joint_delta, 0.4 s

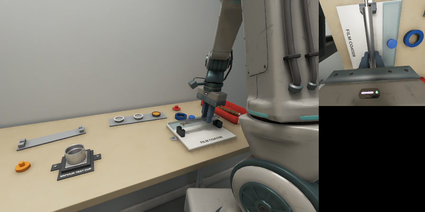R joints 56 14 -40 124 15 47 -130, 54 -380 63, 4 2 -100, 40 -91 0, 19. Torso joints 492. Base. Camera 251 164 339, -1 -92 -38, -100 0 2

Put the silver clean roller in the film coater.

R510514506509516481487481 B500500500
